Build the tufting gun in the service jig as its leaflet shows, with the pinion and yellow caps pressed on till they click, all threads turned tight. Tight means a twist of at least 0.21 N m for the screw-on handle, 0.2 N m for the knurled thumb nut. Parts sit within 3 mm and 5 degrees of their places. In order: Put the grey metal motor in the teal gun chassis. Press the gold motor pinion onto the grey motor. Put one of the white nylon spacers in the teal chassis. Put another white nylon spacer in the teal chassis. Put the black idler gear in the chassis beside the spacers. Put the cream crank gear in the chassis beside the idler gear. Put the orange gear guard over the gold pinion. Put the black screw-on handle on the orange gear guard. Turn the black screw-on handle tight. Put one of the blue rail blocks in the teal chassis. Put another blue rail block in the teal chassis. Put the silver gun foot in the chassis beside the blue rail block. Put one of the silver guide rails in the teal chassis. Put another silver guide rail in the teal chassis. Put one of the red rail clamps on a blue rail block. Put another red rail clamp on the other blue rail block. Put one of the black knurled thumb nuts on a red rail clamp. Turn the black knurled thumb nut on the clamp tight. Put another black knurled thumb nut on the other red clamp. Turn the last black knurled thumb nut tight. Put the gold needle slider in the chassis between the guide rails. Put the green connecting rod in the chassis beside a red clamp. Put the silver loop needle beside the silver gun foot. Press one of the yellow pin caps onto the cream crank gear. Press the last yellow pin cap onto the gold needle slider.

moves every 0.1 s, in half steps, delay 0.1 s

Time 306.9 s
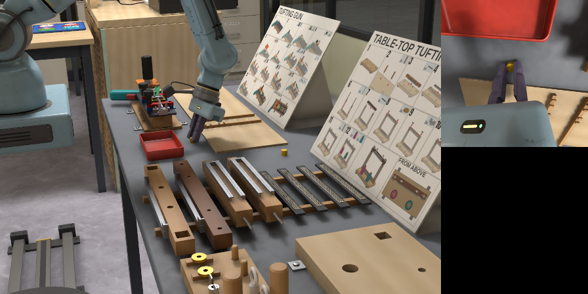C520 R482618593464591479449500586012e469496598

R500478500
R500450500
R499418503
R495400511500504500500
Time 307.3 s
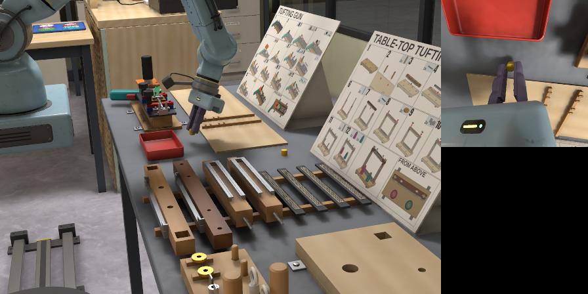C520 R482610593464591479449500586012e466492598

R481402537500514500500
R467422566501524502500
R458456591501532502500
R452484608501538502500
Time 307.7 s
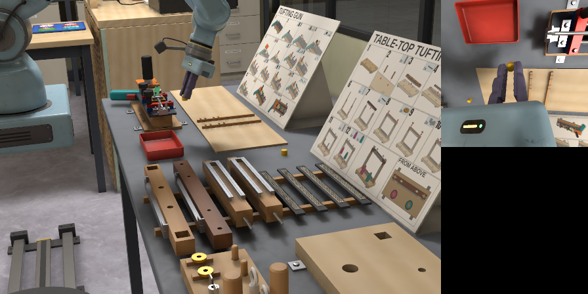C520 R478592603462591484461500592012e455477599

R450498614501542502500
R450500614500542500500
R448500613500542500500
R450500614500542500500
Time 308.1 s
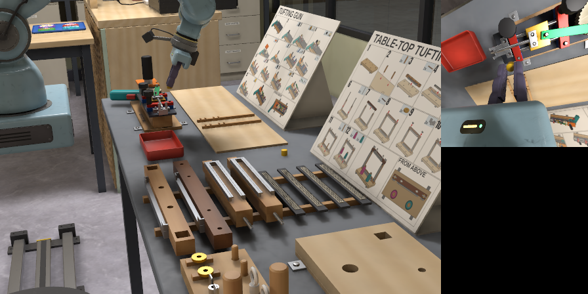C520 R467591627459591496491501600012e449475608

R454500606501538502500
R455502601501536502500
R465508577502528499500
R479514551502520499500
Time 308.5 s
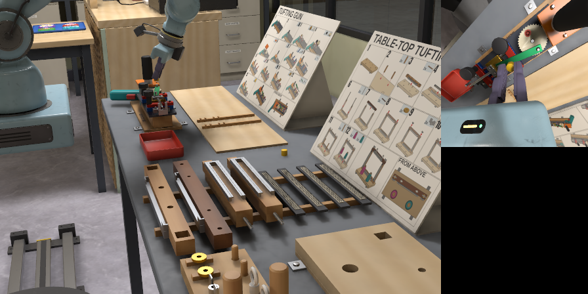C520 R456591649459591507519501598012e444474618

R491516526
R497516509
R498510501500500500500
R500504500
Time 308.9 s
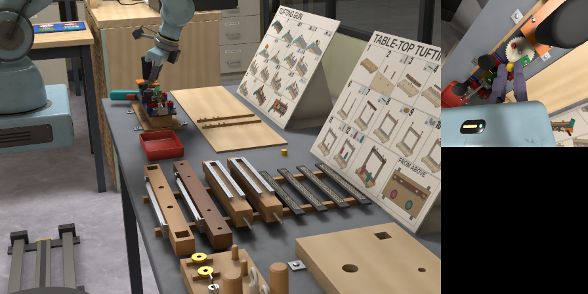C520 R454594654460591510525501597012e444476622

hold
hold
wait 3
R503502512
R507504524
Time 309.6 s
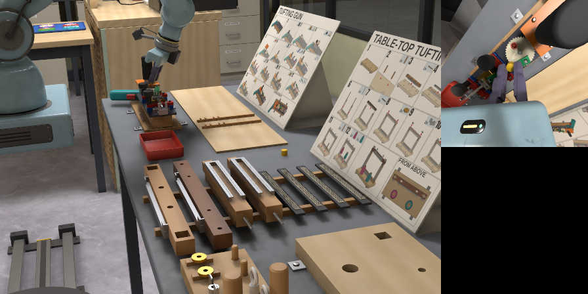C520 R455594654460591510525501597012e445477622

R507506529
R507506524
R504504517
hold
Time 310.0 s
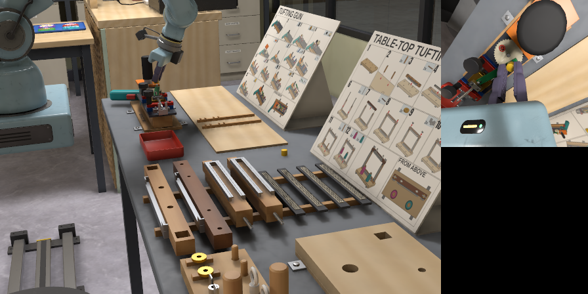C520 R456595660460591509525501597012e445479625

hold
hold
R500502500
R500506500
R500510500
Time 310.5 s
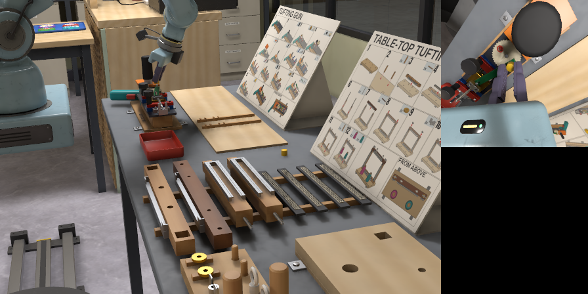C520 R456596660460591510525501597012e445479626

R500512500
R500512500
R500512500
R500512500
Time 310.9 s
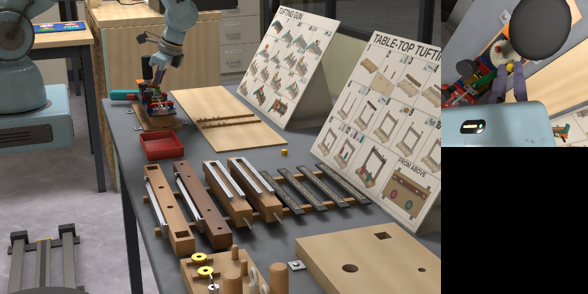C520 R456598660460591510525501597012e447481626

R499516498
R497516499
R496514498500500500500
hold
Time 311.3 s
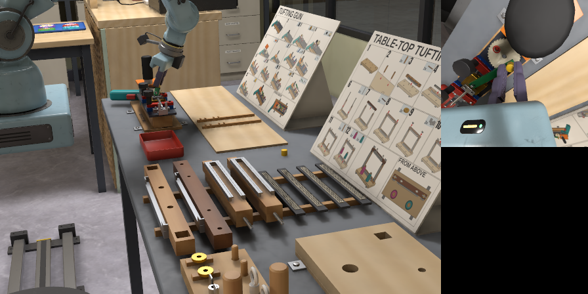C520 R457599660460591510525501597013e447482627

R496512498
hold
R500500500500500500500
hold
hold
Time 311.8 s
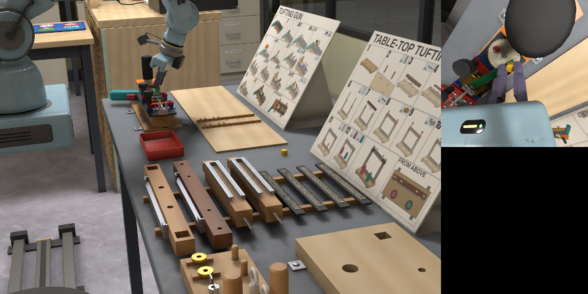C520 R457599660460591510526501597012e447482626

hold
R500502500500500500510
R500502500500500500505
hold
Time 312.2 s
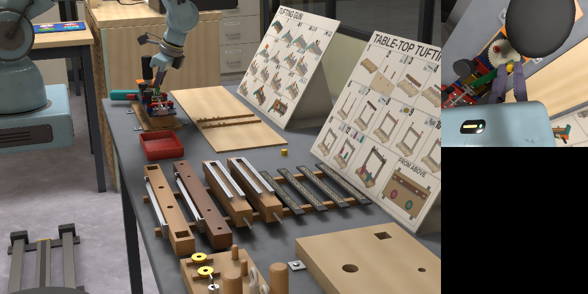C520 R457599660460591510526500597013e447482626

hold
R500492500
R498476501
R504464492499500498504
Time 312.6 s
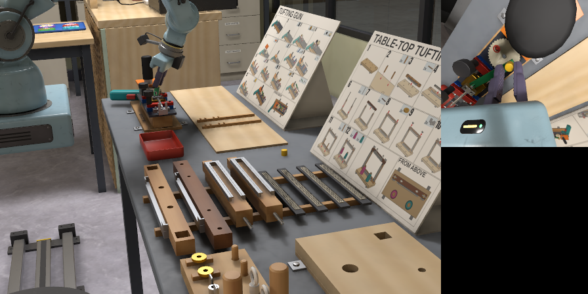C520 R457599660460591510526500597017e447481626

R523466470499498498500
R545478445499496498500
R565496422499494496500
R577510407498492494500
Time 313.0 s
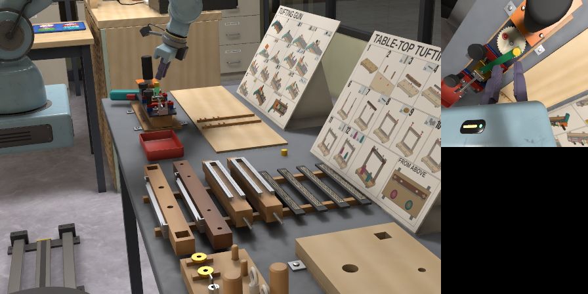C520 R461592654461592509524501597021e446477621

R582518403498492494500
R583518402498492494500
R582518400498492494500
R581518402498492494500
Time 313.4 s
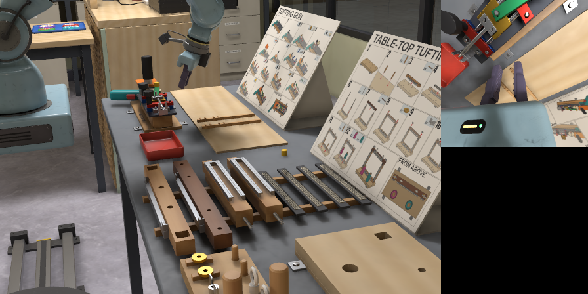C520 R479595634465593506518500598021e454480611

R580518404498492494500
R580516404500492493500
R582516403499492491500
R580518404498492494500
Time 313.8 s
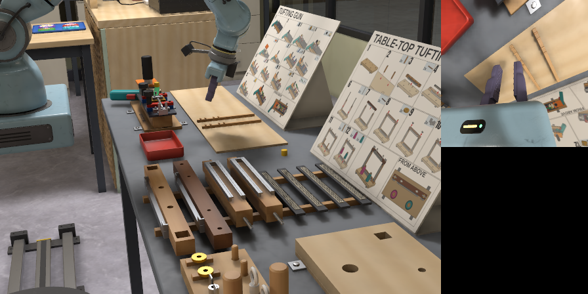C520 R497599613468595504512500599021e462487601

R580518407498492494500
R580518404500492493500
R580516404500494493500
R578516405498494494500
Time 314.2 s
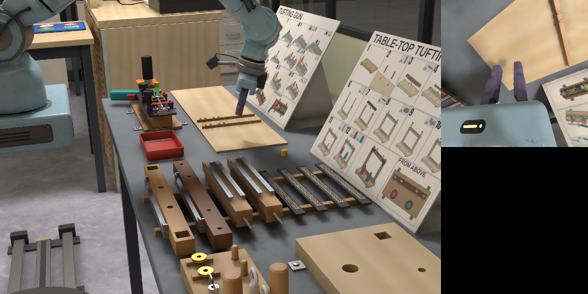C520 R515602592473596502506500600021e470496590

R578516405498492494500
R567516418500494493500
R550520439501496494500
R533520463499496496500
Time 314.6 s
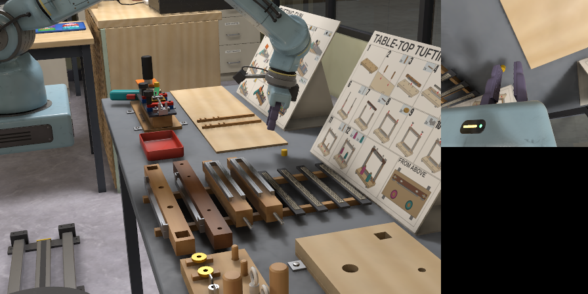C520 R531606572477597500501500600021e476509579

R516520484
R505514497
R502508499
hold
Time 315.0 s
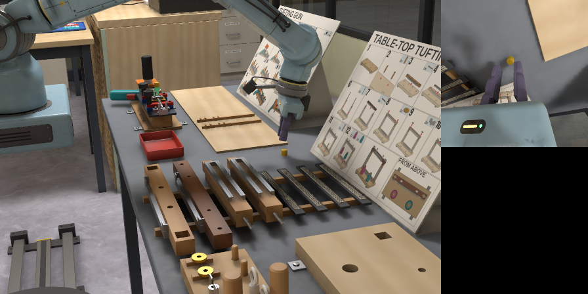C520 R535610567478598499499501600021e478516576

hold
hold
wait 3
R503516501
R504532499
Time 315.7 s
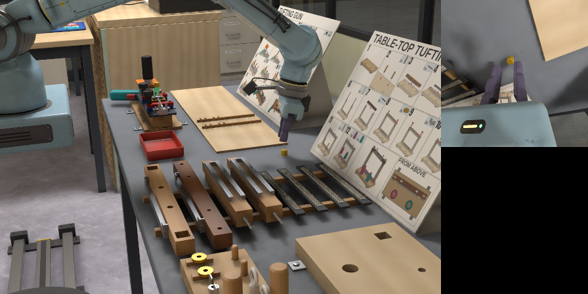C520 R536610567479598499499501600021e478516576

R504540499
R502534499501500502486
R501520497
R499508496
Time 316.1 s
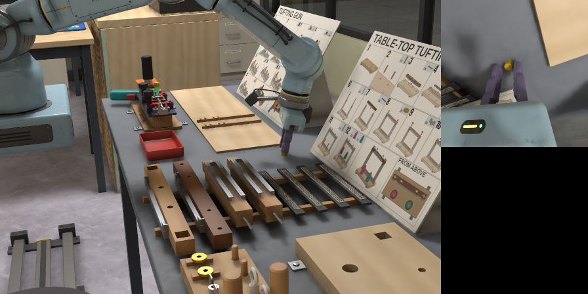C520 R536617567478598500499500600018e480522575

R499502496
hold
hold
R497480502
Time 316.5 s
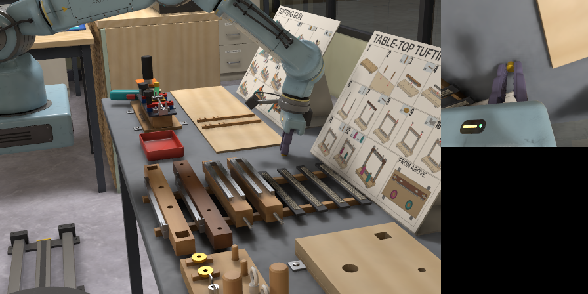C520 R537618566478598500499500600012e480523575

R488458511500498500500
R462452536499488498500
R432464561500480500500
R415472577500476500500
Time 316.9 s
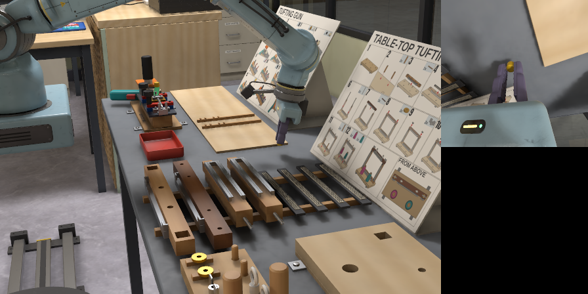C520 R533612569478598499495500600012e478514577

R410474581500474500500
R409474586500472500500
R407474587499472503500
R408474585499472503500
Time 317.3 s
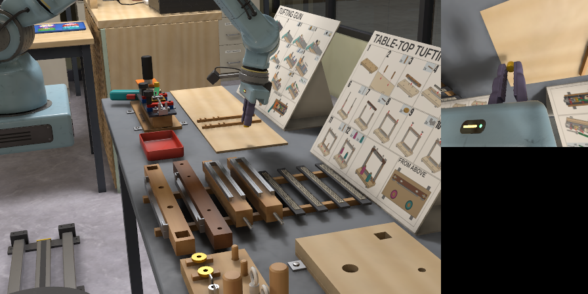C520 R513606587480598495476500597012e469495587

R406474586500472500500
R406474586500472500500
R406474586500472500500
R409474584500472500500
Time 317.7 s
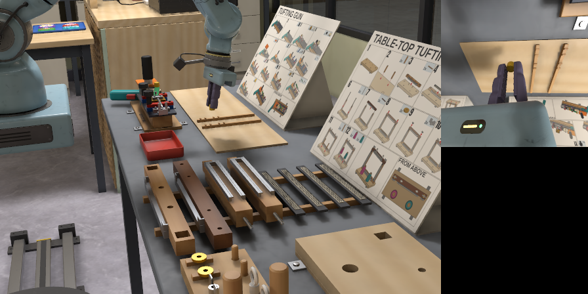C520 R492600605481598490456500590012e458482599

R409474584501472502500
R409476584499472503500
R411478580498474501500
R430486564500480500500
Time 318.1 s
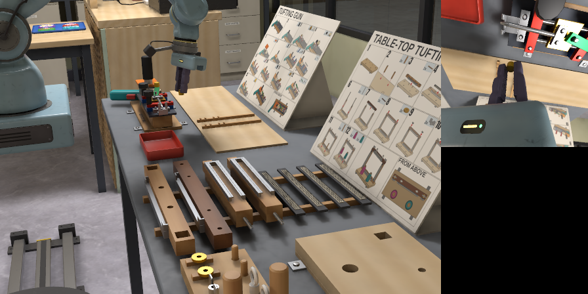C520 R472594623483598486438500578012e446473611

R451498545501486502500
R474508522501492502500
R491514508
R498510501
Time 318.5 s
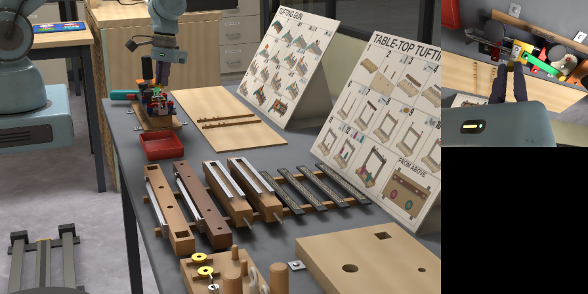C520 R461593633485598485429500571012e440470617

R500504500
R500500500
hold
hold
hold
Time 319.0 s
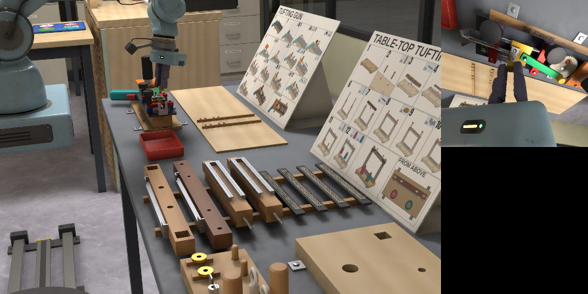C520 R461594634485598485429500570012e441471618

hold
R491502508
R484506516
R480506521
R482506520
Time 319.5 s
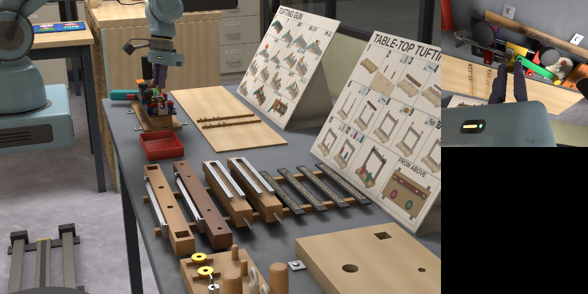C520 R458595636485598485429500571012e440471619

R489504512
hold
R500500500
hold
hold
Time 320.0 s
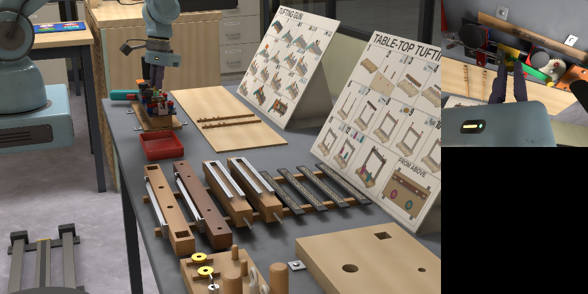C520 R456596638485598485429500571012e439472621

R500504500
R500510500
R500512500
R500512500
R500512500
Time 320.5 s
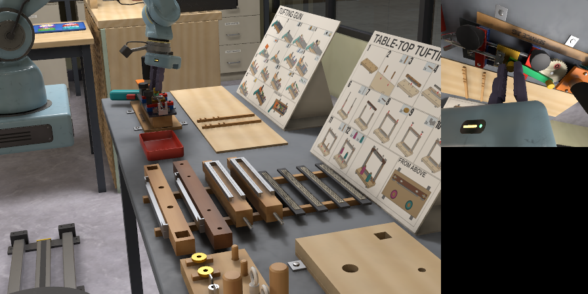C520 R456597638484598485429500570012e440473622

R500512500
R503516501
R503520501
hold
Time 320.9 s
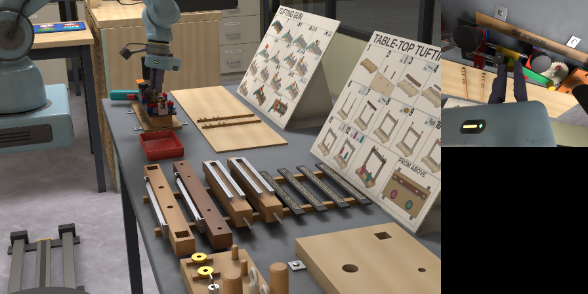C520 R456599638485598484429500571013e441474623

hold
hold
R500500500500500500500
hold
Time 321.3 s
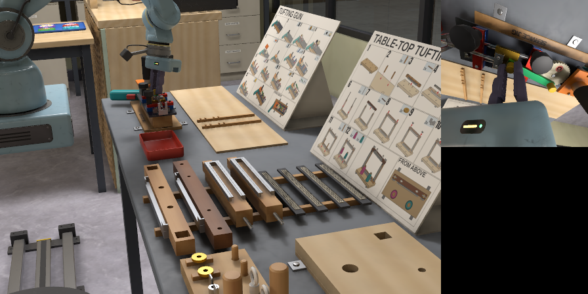C520 R456599638485598484429500571012e441474623

hold
hold
R500500500500500500510
R500500500500500500505
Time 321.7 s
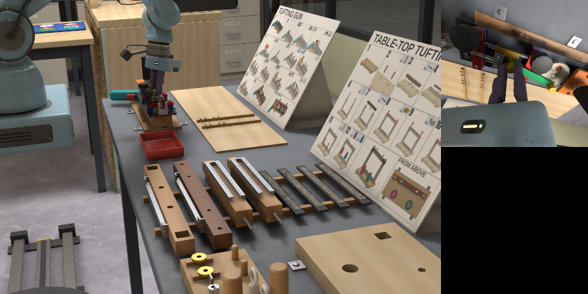C520 R456599638485598485429500571012e441474623

hold
hold
hold
R502488499
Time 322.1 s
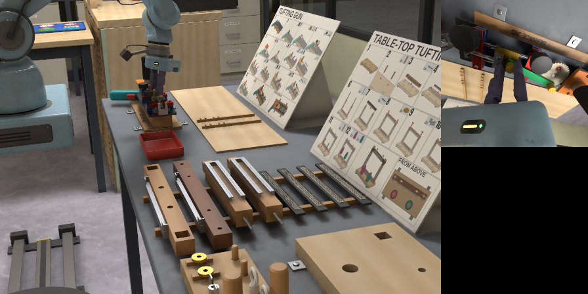C520 R456599638485598485429500570017e441474623

R500468500500500500540
R497436499497512502540
R497404499493528507540
R496400501490542514540
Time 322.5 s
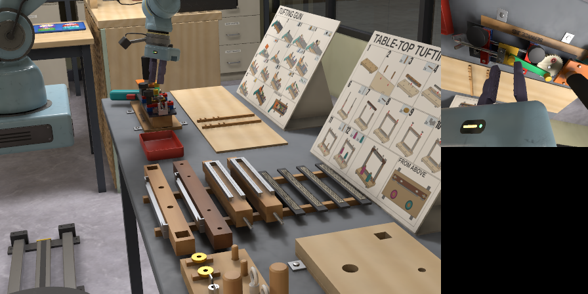C520 R456592638483597484432500573025e437470620

R496412501489554520534
R497432502490552521500
R497454502494540516500
R498472501495524511500
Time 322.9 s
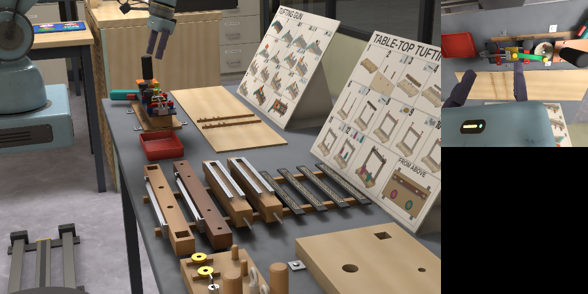C520 R455572638465593486465500594071e431463613

R498484501497514507500
hold
R500498500501502502500
hold
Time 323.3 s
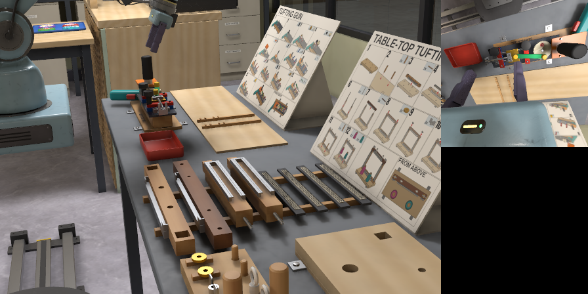C520 R455568639460591489474501596071e430462612

hold
hold
hold
hold
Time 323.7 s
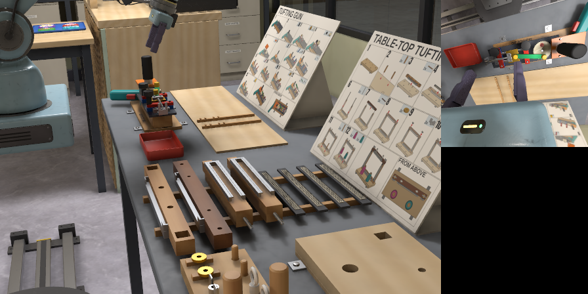C520 R455568638460591489474500597071e430462612

hold
hold
hold
hold
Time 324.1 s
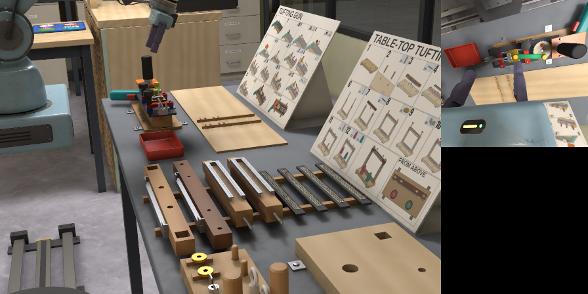C520 R455568638460591489474500597071e430462612

done
